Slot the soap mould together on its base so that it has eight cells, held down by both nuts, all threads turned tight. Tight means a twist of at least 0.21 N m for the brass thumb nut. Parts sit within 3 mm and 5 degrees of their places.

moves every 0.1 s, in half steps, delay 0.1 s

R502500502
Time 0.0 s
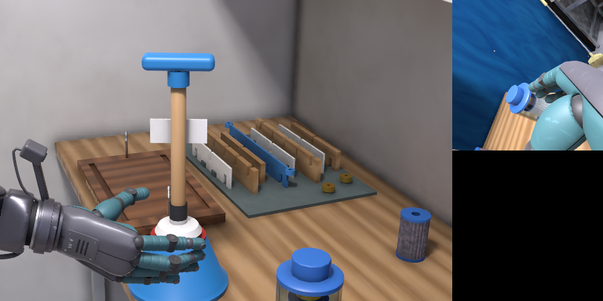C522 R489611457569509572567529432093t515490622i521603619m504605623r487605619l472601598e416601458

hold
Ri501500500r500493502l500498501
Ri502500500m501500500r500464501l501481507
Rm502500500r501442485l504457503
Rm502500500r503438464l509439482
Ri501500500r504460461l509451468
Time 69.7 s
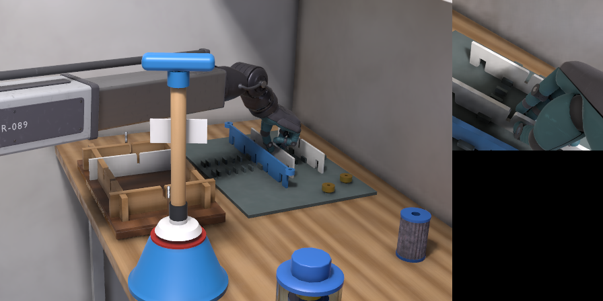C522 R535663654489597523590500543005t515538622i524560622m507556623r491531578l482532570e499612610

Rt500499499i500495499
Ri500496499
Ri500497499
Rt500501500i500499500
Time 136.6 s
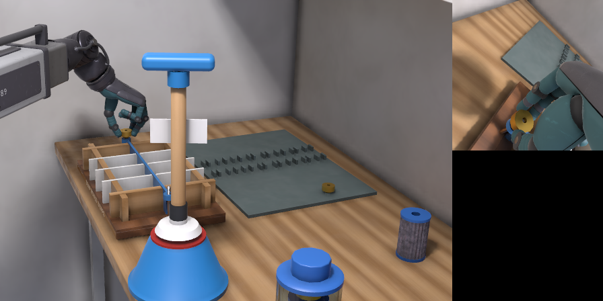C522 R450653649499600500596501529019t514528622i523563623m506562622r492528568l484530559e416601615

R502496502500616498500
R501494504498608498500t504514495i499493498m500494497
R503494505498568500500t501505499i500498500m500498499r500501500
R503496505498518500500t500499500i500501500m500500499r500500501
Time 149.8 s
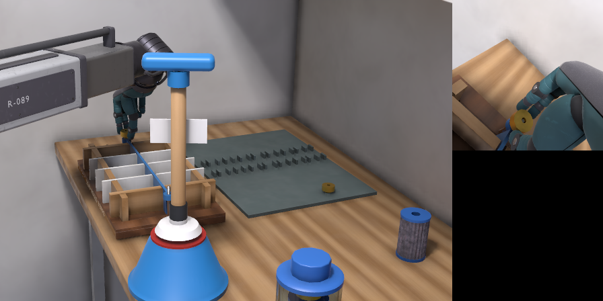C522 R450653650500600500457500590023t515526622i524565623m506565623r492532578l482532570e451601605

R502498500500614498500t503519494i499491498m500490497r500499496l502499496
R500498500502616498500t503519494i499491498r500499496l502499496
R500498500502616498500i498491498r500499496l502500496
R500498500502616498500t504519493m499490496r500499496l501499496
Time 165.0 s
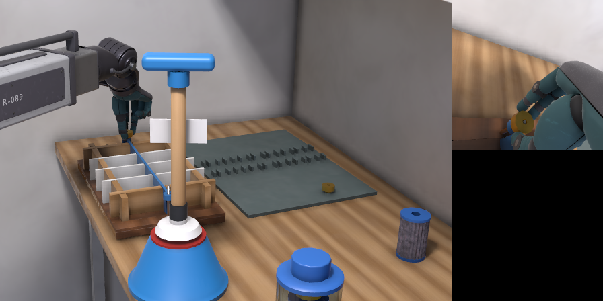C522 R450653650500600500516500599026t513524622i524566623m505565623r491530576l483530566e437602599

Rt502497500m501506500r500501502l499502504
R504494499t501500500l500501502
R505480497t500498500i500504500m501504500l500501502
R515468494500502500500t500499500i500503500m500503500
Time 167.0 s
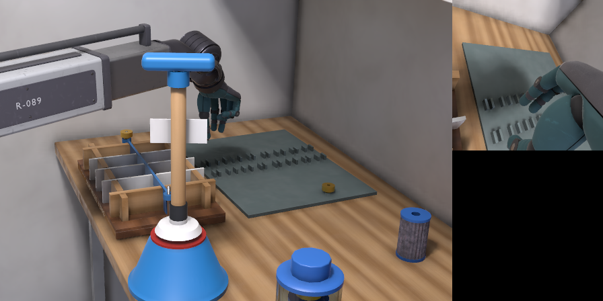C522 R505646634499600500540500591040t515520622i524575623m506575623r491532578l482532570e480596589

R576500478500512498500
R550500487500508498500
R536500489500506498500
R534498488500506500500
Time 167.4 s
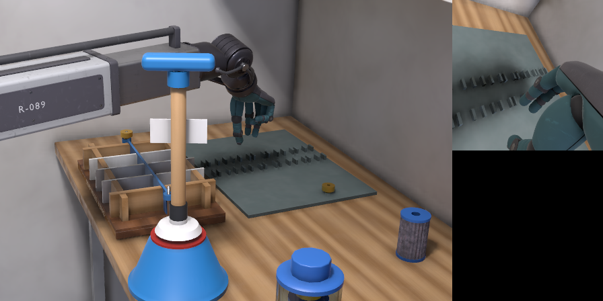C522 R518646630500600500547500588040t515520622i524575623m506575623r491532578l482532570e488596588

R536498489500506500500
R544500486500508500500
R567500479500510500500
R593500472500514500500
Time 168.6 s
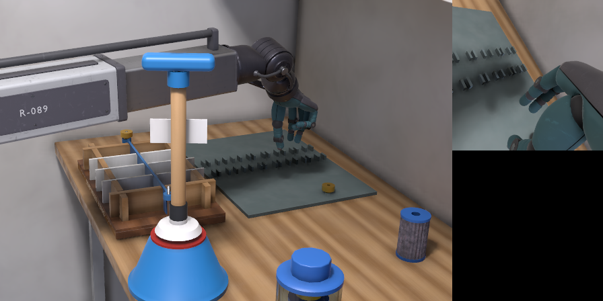C522 R539646624499600500557500582040t515520622i524575623m506575623r491532578l482532570e506596585

hold
Rt500507499i500497500m500496499r500499498l501500500
Rt500502500i500498500m500498500r500500499l500500501
Rt500503500m500498500
Rt501509498i499495500m500494499r500499497l501500498
Rt500497500i500501500m500502500r500499500l500500501
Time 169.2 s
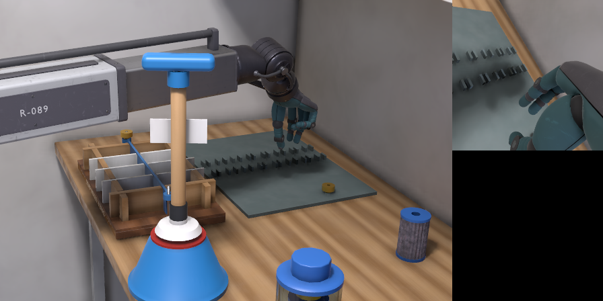C522 R539646624499600500557500582033t515524622i524573623m506572623r491532578l482532570e505596585

R506488497t500494501i500503500m500504500r500500501
R513476496500502500500r500500501
R542478488500504500500
R576492478500506500500
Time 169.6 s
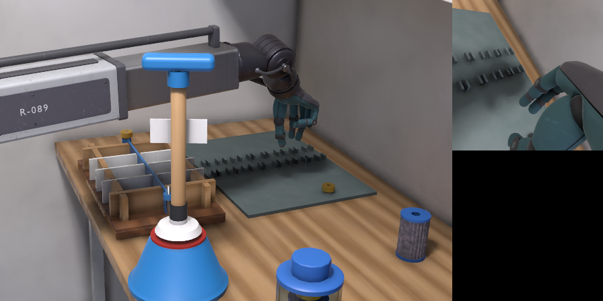C522 R540644623499600500557500582038t515521622i524574623m506574623r491531578l481532571e506594585

R592518474500510500500
R586542473500512500500
R561562480500510498500
R536570489500508498500
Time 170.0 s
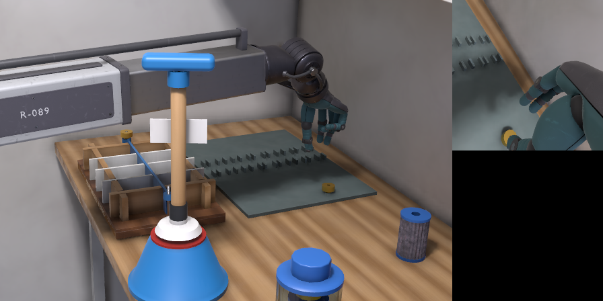C522 R558649618499600500563501578040t515520622i524575623m506575623r491531578l481532571e523599582

R515564496500506498500
R506550497500506498500
R502530498
hold
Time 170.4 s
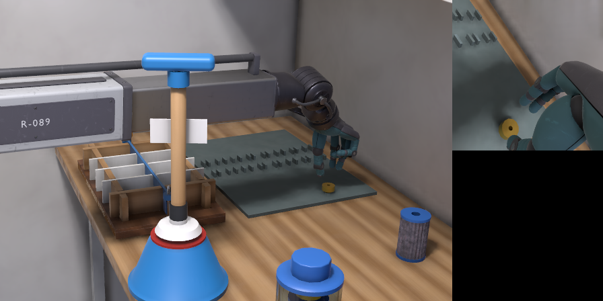C522 R561660617500600500566500575040t515520622i524575623m506575623r491531578l481532571e523608582

hold
hold
hold
R505514497t500501500i500499500m500499500
R506530497500500502500
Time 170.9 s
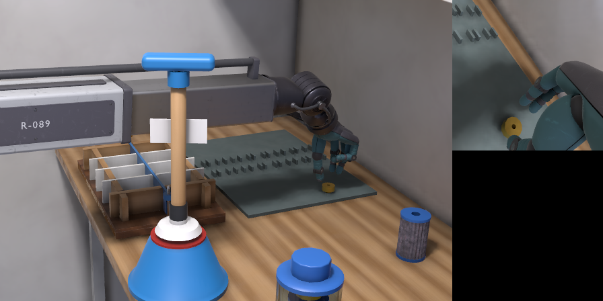C522 R561661618500600500566500575040t515520622i524575623m506575623r491531578l481532571e523609582

R505538497
R502534498
R502522498
hold
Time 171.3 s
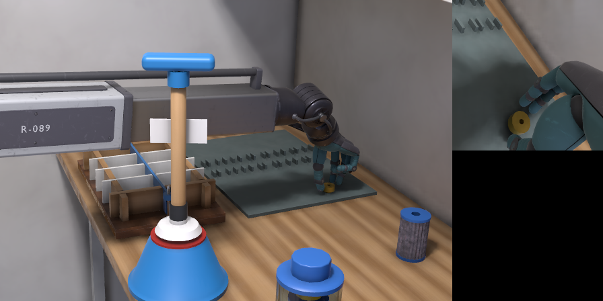C522 R562669617499600500566500575038t515521622i524574623m506574623r491531578l481532571e524616582

hold
Rt500502500i500499500m500499500
Rt500506500i500496500m500496500
R500500498m500496500
Rt500505500i500496500m500495500
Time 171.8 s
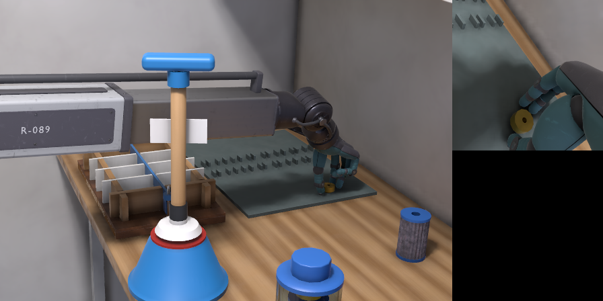C522 R562669617499600500566500575035t515523622i524573623m506573623r491531578l481532571e524616582

Rt500505500i500496500m500496500
Rt500505500i500496500m500496500
Rt499505500i500496500m500496500
Rt499500499i500496500m500495500
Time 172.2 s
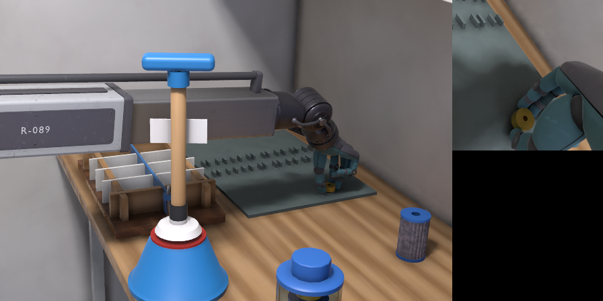C522 R562669617499600500566500575024t516529622i524568623m506567623r491531578l481532571e524616582

Rt500504498i500499499m500499499l501501500
Rt501511496i499497499m500497498r500499497l501500498
Rt502517495i499495499m500495498r500499496l502499496
Ri499493499m500493498r500499496l502499496
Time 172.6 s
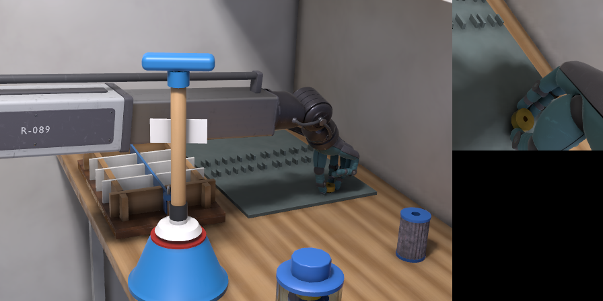C522 R562669617499600500566500575022t515530622i524567623m506566623r491531578l482532570e524616582

R500496498r500499496l502500496
R500482498i499491498m500492497r500499496l502499496
R500462498r500499496l501499496
R493436493500502500500r500499496l501499496
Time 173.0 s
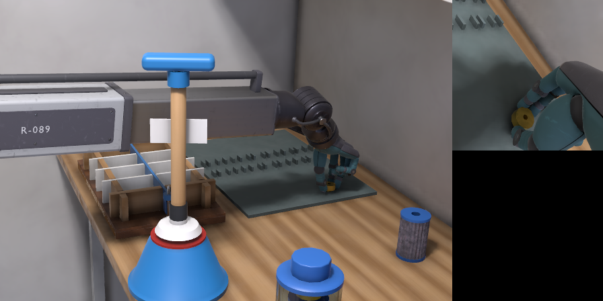C522 R562668617499600500566500575020t516532622i524567623m506566623r492530574l483531565e524615582

R482418487r500499496l501500497
R461416475500504500500r500499496l500500497
R443428462500504500500r500499496
R424450451500506500500
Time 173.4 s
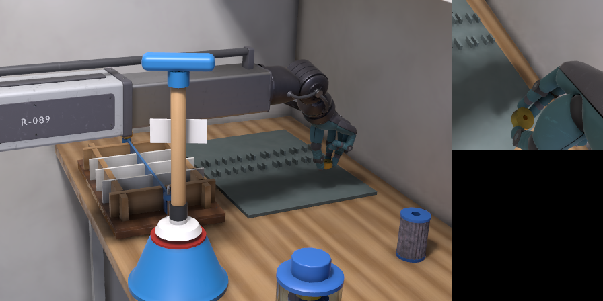C522 R558653615500600500568500574020t515531622i524567623m506566622r492528569l484530560e520602580

R414472446r500500496l500501498
R411488444500506502500
R411496442500506502500
R413502444
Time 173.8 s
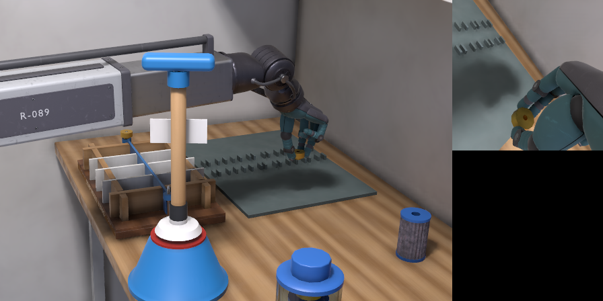C522 R541646604500600500570500571020t515531622i524567623m506566622r492528566l483531557e502596570

R416502446500504500500r500501498
R426502452
R439502459500502502500
R454502470
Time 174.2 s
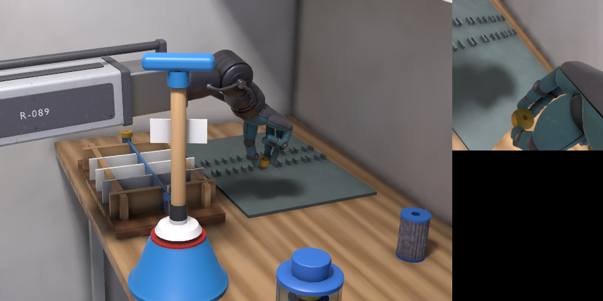C522 R523646594501600501573499569020t515531622i524567623m506566622r492529565l483531557e483596559

R467500477498502502500
R484500488
hold
hold
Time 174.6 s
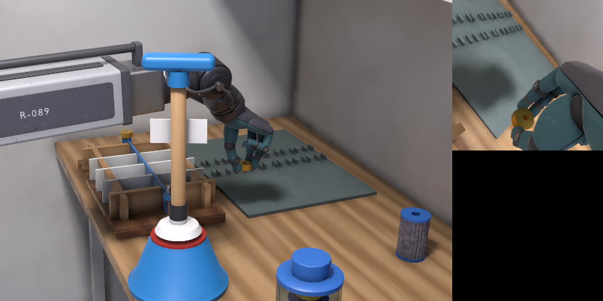C522 R515646589500600500573500568020t515531622i524567623m506566622r492529564l483531557e475596555

hold
B499500500
B491500500
B477500500
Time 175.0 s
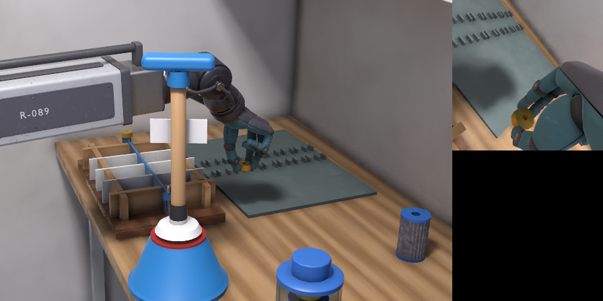C522 R515646589500600499573501568020t515531622i524567623m506566622r492529564l483531557e475596555

B462500500
B450500500
B443499500
R498498498 B443499500
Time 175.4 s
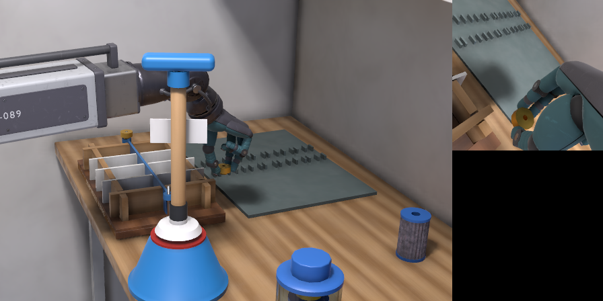C522 R499646583499600499573501568020t515531622i524567623m506566622r492529564l483531557e457596549

B449500501
B459500501
B474500500
hold
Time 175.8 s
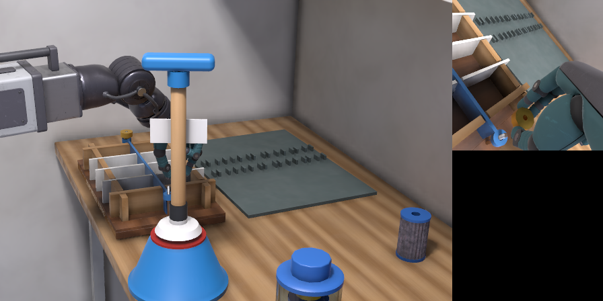C522 R480646577500600500573500568020t515531622i524567623m506566622r492529564l483531557e440596543

hold
hold
hold
hold
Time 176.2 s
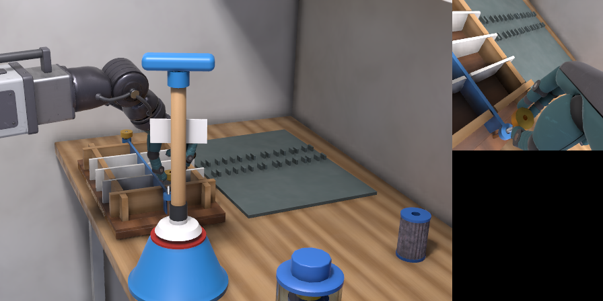C522 R480646577499600499573501568020t515531622i524567623m506566622r492529564l483531557e440596543

hold
hold
R503504496
R501508492
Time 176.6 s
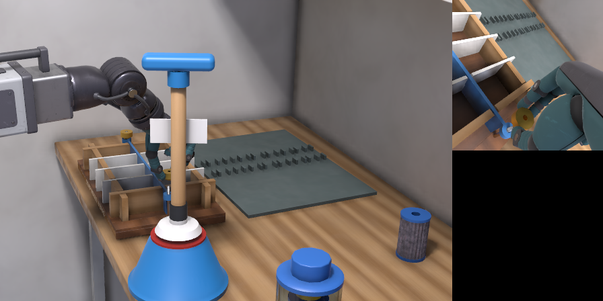C522 R480646576500600499573501568020t515531622i524567623m506566622r492529564l483531557e440596543

R501512492
R501512494
hold
Rt502513495r500500498
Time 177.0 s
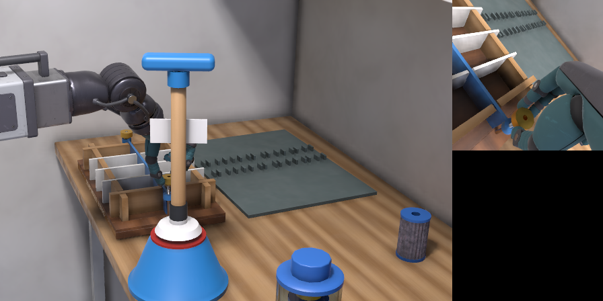C522 R479649575500600500573501568020t515531622i524567623m506566622r492529564l483531557e440598542

hold
hold
R502502500502500500500
hold
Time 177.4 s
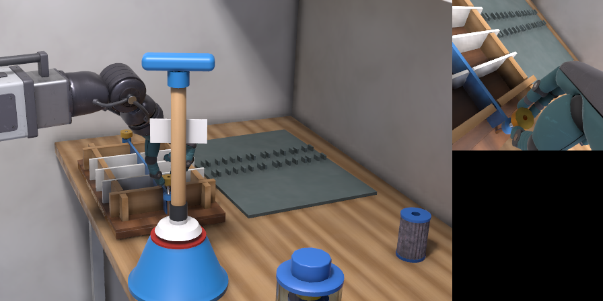C522 R479649575500600500573500568020t516531622i524566623m506565622r492529564l483531557e440598542

R502506498
R502510498
R502512498
R502510498500500498500
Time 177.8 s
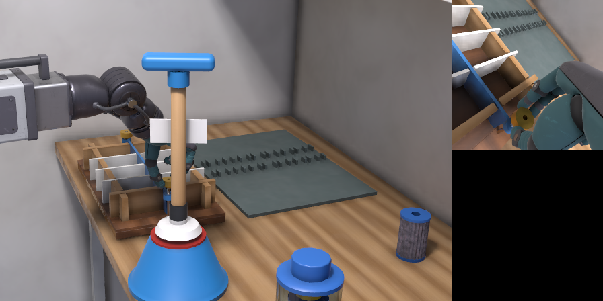C522 R480650575500600500573500568020t516531622i524566623m506565622r492529564l483531557e440599542

R500510498
R500510500
R502510500
R502508500
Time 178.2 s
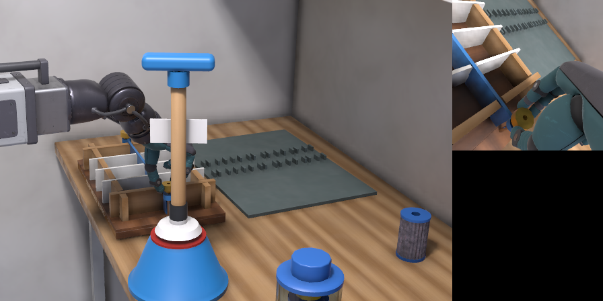C522 R479652575501600500573499568020t516531622i524566623m506565622r492529564l483531556e439601541

hold
R502500500
hold
hold
hold
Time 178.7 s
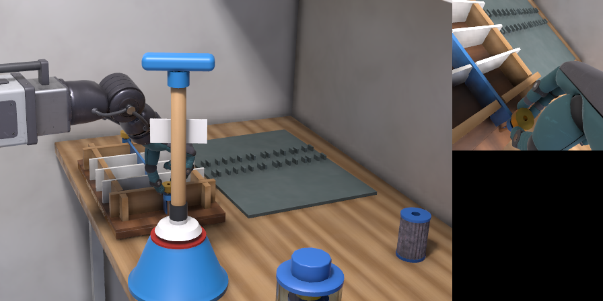C522 R479652575501600500573499568020t516530622i524566623m506565622r492529564l483531557e439601541

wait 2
R502500498500542502500t501516495i499492498
R502500498500582502500t501518494i499491498m499493497
R502500500500602498500m499492497
R502500500500604498500t502518494
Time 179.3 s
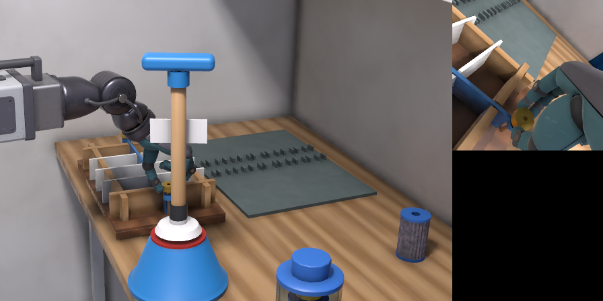C522 R479652575499600500593501538019t516531622i524566623m506565622r492529564l483531556e435601546

R504500499500606498500
R504500499500604498500
R504498499498604500500
R504498499498606500500
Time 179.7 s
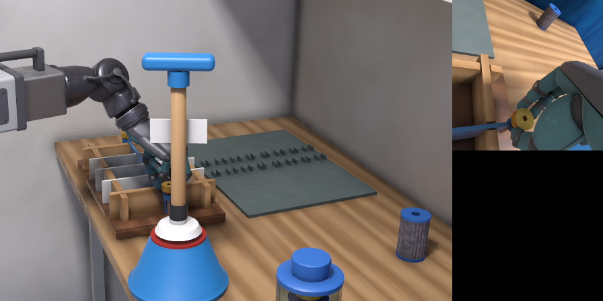C522 R479653576500600501590500457019t516530622i524565623m506564622r492529564l483531557e433601567

R505500497498606500500
R505500497498598500500t502515495i499494498m500496498
R506498499498562502500t501505499i500498500m500499500r500500499
R506496499498516502500t500500499i500501500m500501500r500500501
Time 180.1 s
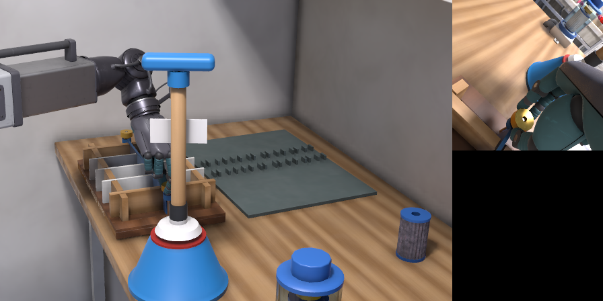C522 R479653576501600500547500412020t515529622i524565622m505564622r492529564l483531557e444602581

R505498497500458502500t501500500i500501500r499500500
R500500498500502500500t501500500i500502500m500501500r500500499
Rt501500500i500502500m500501500r500500499
R504502503t500499499i500504500m500503500
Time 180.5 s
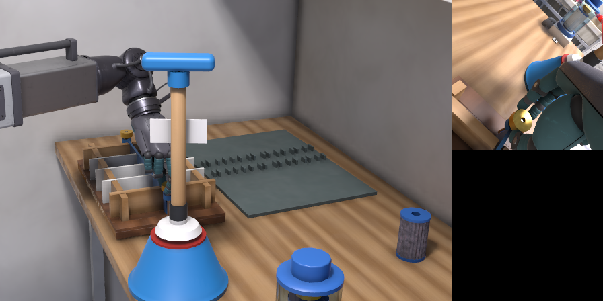C522 R479652576501600500548500412024t515527622i524566623m505565622r492529564l483531557e442601579

Rt500498499i500502500m500503500
R502500498m500502500
Rt500498500m500501500r500500501
Rt500497500i500502500m500503500r500500503l500500502
Ri500503500m501504500r499501510l500500509
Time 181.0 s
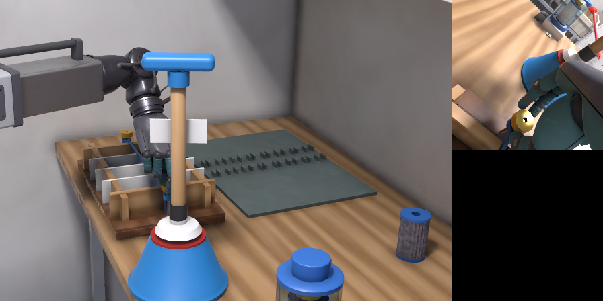C522 R479653576501600500547499412028t515525621i524569623m506568622r493529565l483531557e444602582

R502498500l500500506
R502498502500488500500t500500501m501501501r499501506l499501509
R502498500500448500500m500500501r499502505l499502507
R502500498500408502500t500501500r500501503l500501503
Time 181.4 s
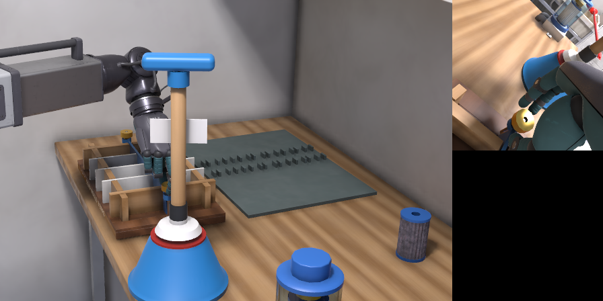C522 R479652576501600500549499413034t515523622i524572623m506572622r492530574l483531564e443601582

R501500496500388502500l500501502
R500500498500384500500r500500501l500500502
R500500500502384500500l500500503
R500500498502382500500l500500502
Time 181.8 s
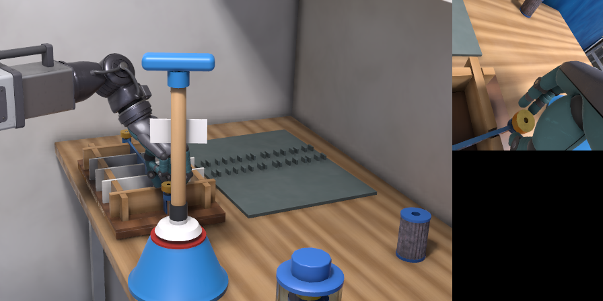C522 R479652576499600499597500477033t515524622i524572623m506571623r491531578l482532569e432601561

R500500498502382498500
R500500498502384498500t500502500m500497500
R502500498502384500500t500504500i500497500m500495500
R504498499504394501500t500504500m500495500
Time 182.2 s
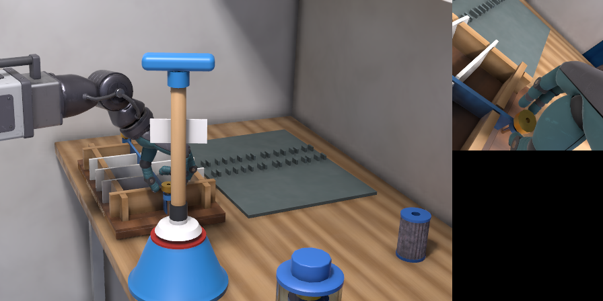C522 R479653576500600499583501556031t515524622i524572623m506570623r491531578l482532570e438601544

R504498499504432501500t500504500m500495500
Rt500504500i500497500m500494500
Rt500499500m500495500
Rm500500499
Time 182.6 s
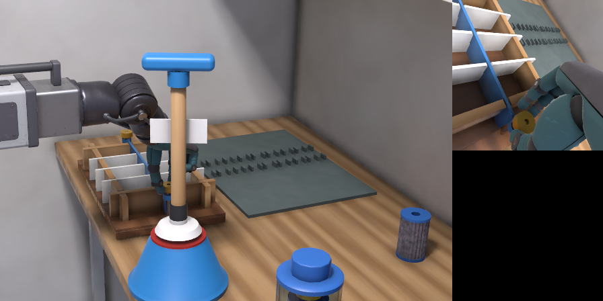C522 R479652576500600500555500584024t515527622i524568623m506565623r491531578l482532570e444601540

R502500498i500497500m500500499
hold
Ri500497500
Ri500497500
R500502498i500497500
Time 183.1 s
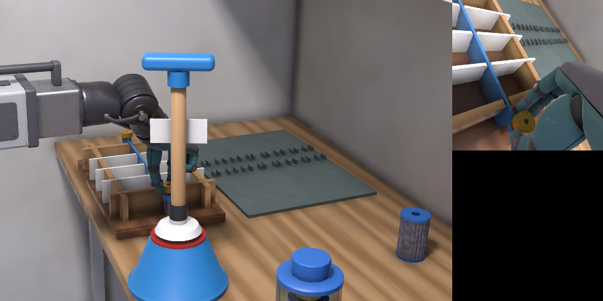C522 R479652576500600501555500584024t515526622i524564623m506566623r491531578l482532570e445601540

Ri500497500
R502500498i500499500
Rt500508498i499498499m500496498r500500498l501500500
Rt501515496i499494499m500492497r500499496l501500497
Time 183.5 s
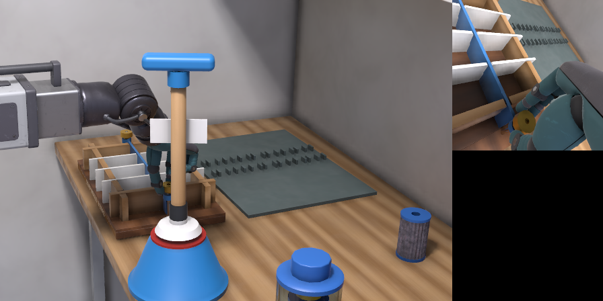C522 R479652576500600501555500584023t515526622i524562623m506566623r491531578l482532570e445601540

Rt501517495i498493498m499491497l502499496
Rt501508498i499496499m500495499r500499498l501500499
Rt500499500i500501500m500501500r500501502l500500502
Rt500498500
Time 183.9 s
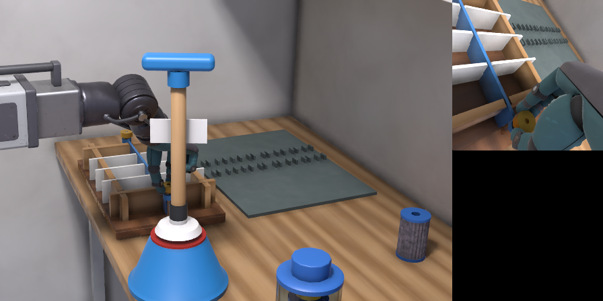C522 R479652576500600501555500584020t515529622i523562623m506565623r491530576l483531567e445601539

Rt500498500i500501500m500501500
Rt500498500i500501500m500501500
Rt500498500i500502500m500502500
Rt500495500i500505500m500505500
Rt500495500i500508500m500506500l500501501
Rt500497500i500507500m500505500
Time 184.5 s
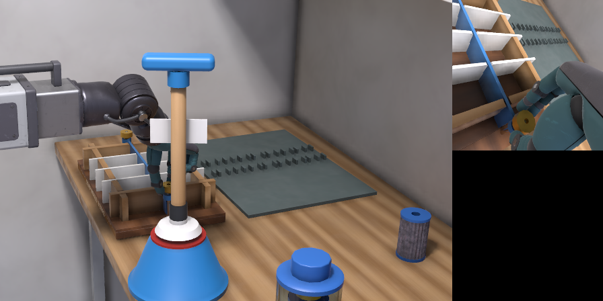C522 R479652576500600501555500584027t515525622i524565623m506568623r491531578l482532569e445601539

Ri500505500l500501501
hold
Rl500500501
R502500498t500504500i500498500m500497500
R505498497500498500500t500505500i500496500m500495500
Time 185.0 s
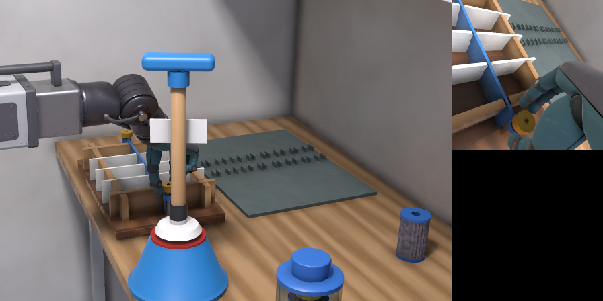C522 R479652576500600501555500584035t515522622i524573623m507573623r491531578l482532570e445601539

R506498497m500495500
Rt500504500i500496500m500495500
Ri500496500m500495500
R502500498t500498500i500496500m500495500
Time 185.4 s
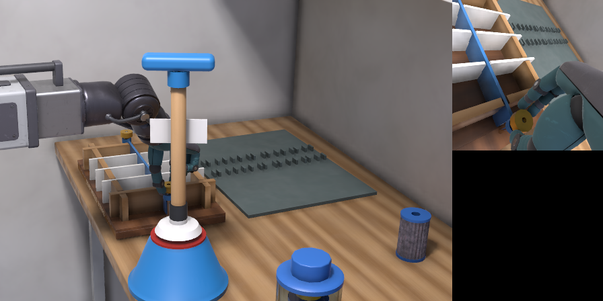C522 R480652576500600500554500584025t515527622i524568623m506566623r491531578l482532570e445601539

Rt500498500i500496500m500495500
R502500498500518500500i500496500m500499500
R502500498500554500500i500496499
R500500498500584500500t500504500i500499500m500497499
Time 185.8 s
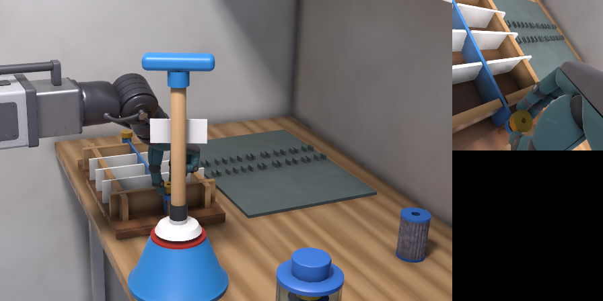C522 R480652576500600500562500579024t515525622i524564623m507564623r491531578l482532570e445601540

R500500498500596500500t501512497i499495499m499492497r500499496l501500498
R502500498500598498500t502518494i498492498m499489496l502499496
R502498500500598498500t503518494i498491498m499489496r500499496
R502498500498600498500t503519494i498490498m500489496r500499496l502499496
